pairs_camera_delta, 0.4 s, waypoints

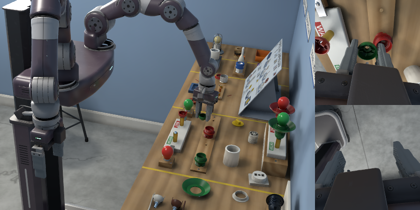R -298 158 1207, -6 88 47, -25 45 -86, 94. L 193 47 1846, -6 88 48, 85 29 -44, 36. Base. Camera 1792, 5 -88 -47

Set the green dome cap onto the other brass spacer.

R: position x=+0 y=+0 z=+0 rotation rx=-0.1 ry=+0.0 rz=-0.1 | L: position x=-64 y=+16 z=-52 rotation rx=+2.3 ry=-38.6 rz=-20.7 grip=-8 | base forward=+0 left=+0 turn_left=+0.0
